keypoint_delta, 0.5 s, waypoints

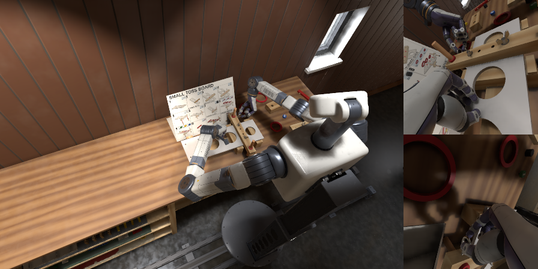R 327 1279 994, -68 64 -36, 74 56 -37, 2, tips 17 35 124, 16 59 125, 7 44 74, -10 40 66, -21 39 59. L 187 1282 826, 7 99 9, -59 11 -80, 13, tips 16 -33 124, 21 -61 126, 4 -61 125, -13 -62 122, -27 -64 109. Base. Camera 1362, 5 84 55, 100 -6 0

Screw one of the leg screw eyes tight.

R515500512504492481499508518t497500500i500501501m500499499r500500500l500500500 L498518498492502488509499510t497513503i500500499m500500499l500500500 B500500500
